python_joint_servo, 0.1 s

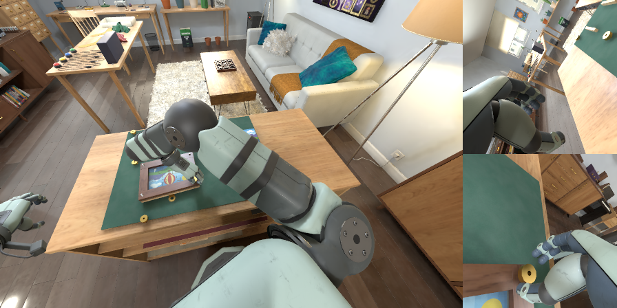R joints 120 -21 24 73 58 -78 128, 440 -83 71, 0 -1 -100, -85 -52 1, 39, tips 12 13 104, 20 66 106, 5 65 105, -8 34 55. L joints 161 51 -4 125 2 24 -66, 524 327 158, 41 10 -91, -89 27 -37, 47, tips 12 -10 104, 17 -69 105, 3 -69 105, -11 -69 102. Torso joints 674. Base. Head -34 52. Camera 117 -41 600, 51 -34 -79, -56 -83 0
right.servo_j([2.090, -0.362, 0.419, 1.266, 1.009, -1.359, 2.239])
right.gripper.move(0.039)
right.move_thumb(0.012, 0.013, 0.104)
right.move_index(0.020, 0.066, 0.106)
right.move_middle(0.005, 0.065, 0.105)
right.move_ring(-0.008, 0.034, 0.055)
left.servo_j([2.814, 0.890, -0.078, 2.176, 0.031, 0.420, -1.154])
left.gripper.move(0.047)
left.move_thumb(0.012, -0.010, 0.104)
left.move_index(0.017, -0.069, 0.105)
left.move_middle(0.003, -0.069, 0.105)
left.move_ring(-0.011, -0.069, 0.102)
torso.move(0.674)
base.move(0.000, 0.000, 0.000)
head.move(-0.589, 0.911)

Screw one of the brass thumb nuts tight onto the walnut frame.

right.servo_j([2.090, -0.361, 0.423, 1.266, 1.012, -1.358, 2.242])
right.move_ring(-0.008, 0.034, 0.056)
left.servo_j([2.817, 0.892, -0.081, 2.176, 0.030, 0.419, -1.156])
left.move_thumb(0.012, -0.009, 0.105)
left.move_index(0.018, -0.070, 0.105)
left.move_middle(0.003, -0.069, 0.106)
base.move(0.000, 0.000, 0.001)
